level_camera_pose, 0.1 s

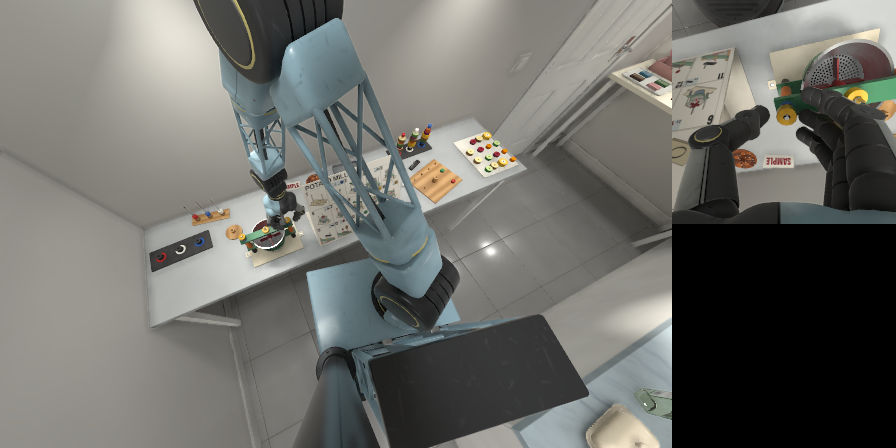R -197 802 431, 0 100 0, -99 0 -17, 38, tips 0 -31 176, 30 29 178, 0 30 178, -30 29 178. Base. Camera 983, 0 89 45, 100 0 0
R451700358500600500401500483038t500500500i500500500m500500500r500500500 B500500500

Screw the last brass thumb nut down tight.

R450700358500600500422500437037
